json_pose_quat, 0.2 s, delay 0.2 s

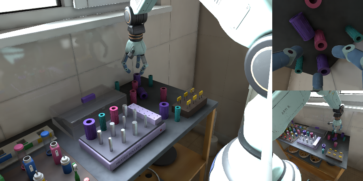R 597 -194 896, 14 -8 -99, 99 4 14, 51, tips 0 -34 146, 29 17 147, -29 17 146. Base. Camera -95 445 1272, 66 -60 -46, -69 -72 -5
{"arm": {"position": [0.597, -0.194, 0.896], "rotation": [0.080, 0.691, 0.718, 0.021], "gripper": 0.051, "thumb": [0.000, -0.034, 0.146], "index": [0.029, 0.017, 0.147], "middle": [-0.029, 0.017, 0.146]}, "base": [0.000, 0.000, 0.000]}

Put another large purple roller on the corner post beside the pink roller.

{"arm": {"position": [0.660, -0.256, 0.872], "rotation": [0.121, 0.688, 0.715, 0.035]}}
